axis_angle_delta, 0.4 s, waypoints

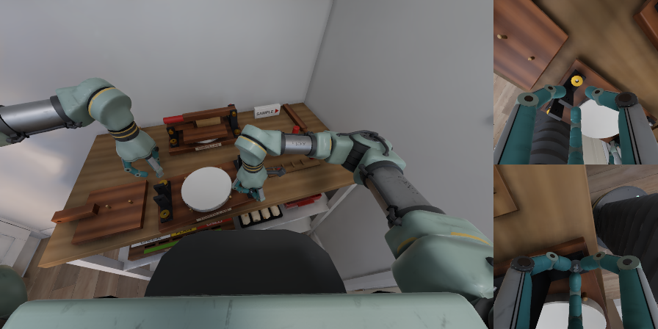R 403 -21 39, 0 0 -100, -87 49 0, 17, tips 0 -17 132, 15 8 132, -14 7 132. L 434 299 132, 0 0 -100, 100 -8 0, 35, tips 0 25 146, 22 -13 147, -22 -12 147. Base. Camera 103 1 555, 64 -1 -77, -1 -100 0

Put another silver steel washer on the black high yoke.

right position: -0.1 0.0 0.1; rotation: 0.22 0.95 0.23 0.1; gripper: 2.0; thumb: 0.0 -0.2 0.0; index: 0.2 0.1 0.0; middle: -0.2 0.1 0.0
left position: 0.0 0.0 0.0; gripper: 3.5; thumb: 0.0 0.0 0.0; index: -0.1 0.0 0.0; middle: 0.0 0.0 0.0
base: 0.0 0.0 0.0
